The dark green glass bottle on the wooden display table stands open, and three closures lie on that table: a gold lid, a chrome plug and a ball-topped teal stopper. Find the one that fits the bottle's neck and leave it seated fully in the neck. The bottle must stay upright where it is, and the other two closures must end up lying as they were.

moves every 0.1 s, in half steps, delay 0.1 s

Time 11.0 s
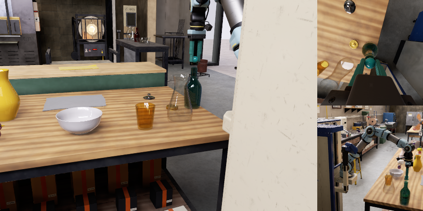C518 R543546575500600500589500545030e548458488

R502516499
R502512499
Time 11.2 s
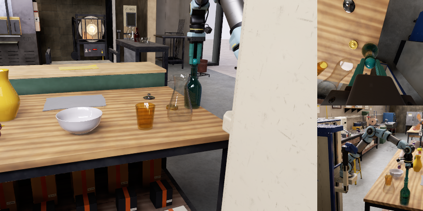C518 R543548575500600500589500545030e548459488

R500512500
R500516500
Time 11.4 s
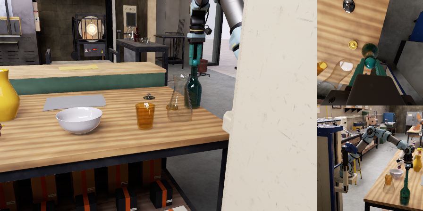C518 R543549575500600500589500545030e548459489

R500520500
R502522499
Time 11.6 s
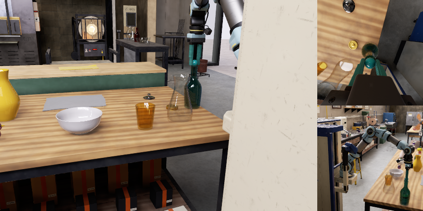C518 R543550575500600500589500545030e548459489

hold
hold
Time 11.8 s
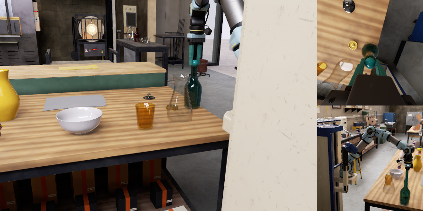C518 R543550575499600501589500545030e548459489

R502512499
R502502499
R502496499
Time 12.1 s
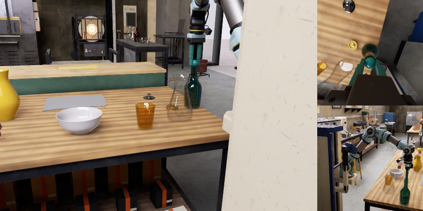C518 R543550575499600501589500545030e548459489

R502490499
hold
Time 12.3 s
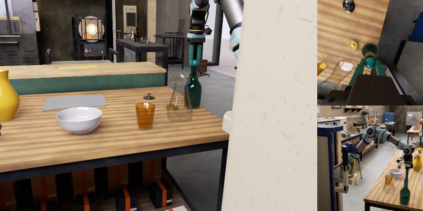C518 R543550575500600500589500545030e548459489

hold
hold
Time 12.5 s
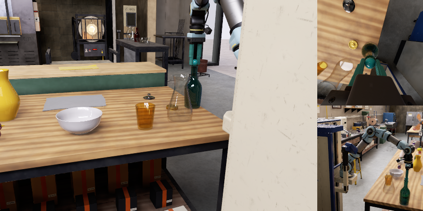C518 R543549575500600500589500545030e548459489

R500498500
R500504500500500500514
hold
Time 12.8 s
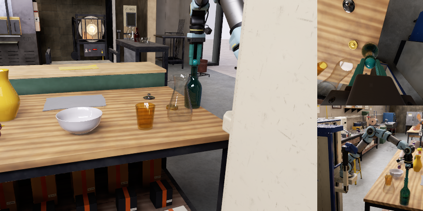C518 R543549575500600500589500545031e548459489

hold
hold
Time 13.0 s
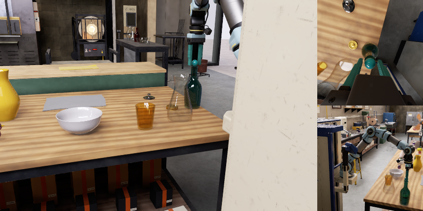C518 R543550575500600500589500545044e548459489

R501496497500500500516
R501478497
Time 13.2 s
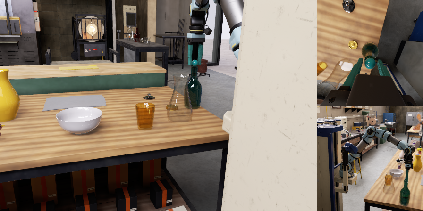C518 R543550575500600500589500545048e548459489

R502456495500500500519
R504430483
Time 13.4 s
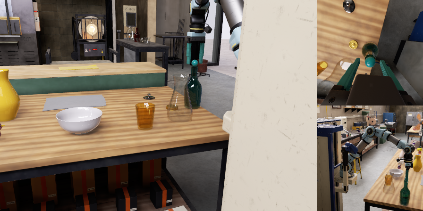C518 R543547575500600500589500545064e548459488

R508418468500500500511
R512424456
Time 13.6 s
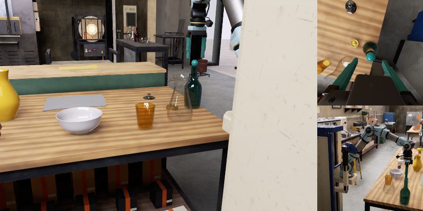C518 R544541573500600500589500545072e549456486

R511442450
R511462454
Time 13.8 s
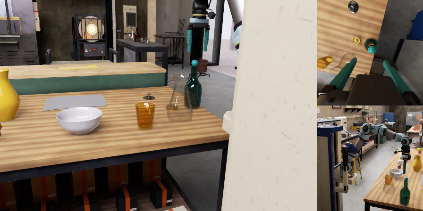C518 R545531567500600500589500545080e552453480

R509480466
R505492481
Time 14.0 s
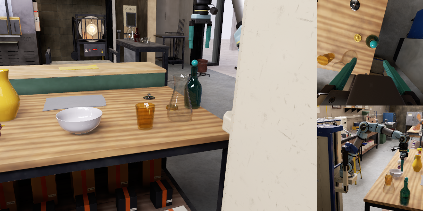C518 R546528563500600500589500545080e554450475

hold
hold
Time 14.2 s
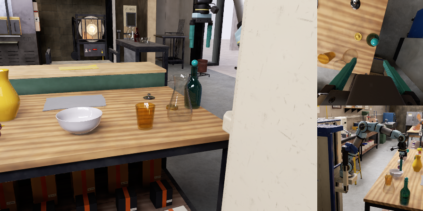C518 R546527561500600500589500545080e555449473

hold
hold
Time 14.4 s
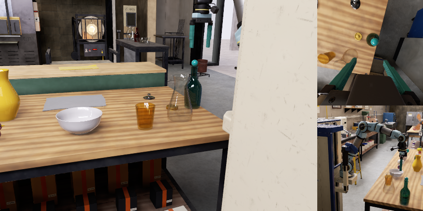C518 R546527561500600500589500545080e555449473

hold
hold
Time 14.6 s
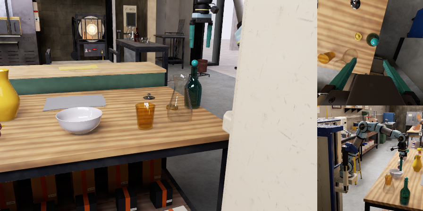C518 R546527561500600500589500545080e555449473

hold
hold
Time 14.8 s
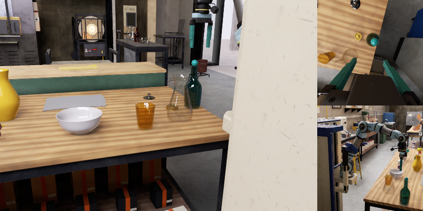C518 R546527561500600500589500545080e555449473

hold
hold
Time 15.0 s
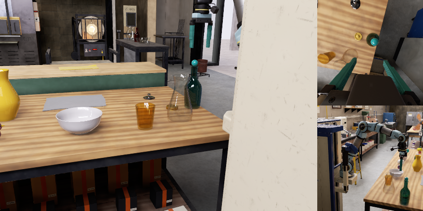C518 R546527561500600500589500545080e555449473

done
